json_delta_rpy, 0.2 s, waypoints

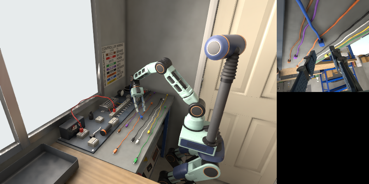R 429 22 59, -47 60 -64, -78 -62 -1, 40. Base. Camera 47 1017 678, 35 -85 -40, -92 -39 3

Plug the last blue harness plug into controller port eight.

{"arm": {"position": {"x": -7.2, "y": 9.2, "z": -11.0}, "rotation": {"roll": -0.7, "pitch": -0.2, "yaw": -0.5}, "grip": 0.19}, "base": {"forward": -0.1, "left": 0.1, "turn_left": 0.0}}
